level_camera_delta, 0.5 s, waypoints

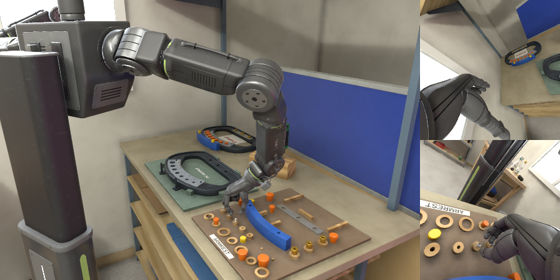R 70 554 893, 0 100 0, -98 0 18, 16, tips 13 25 104, 20 54 105, 5 54 105, -8 34 55, -18 33 50. L -522 120 1419, 0 100 0, -54 1 -84, 81, tips 13 10 103, 18 -89 104, 3 -90 105, -11 -90 102, -24 -88 86. Base. Camera 609, -1 33 94, 100 2 0

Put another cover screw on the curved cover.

R499521495500500500501t500499500i500500500m500500500r500500500l500500500 L500500500500500500500 B500500500
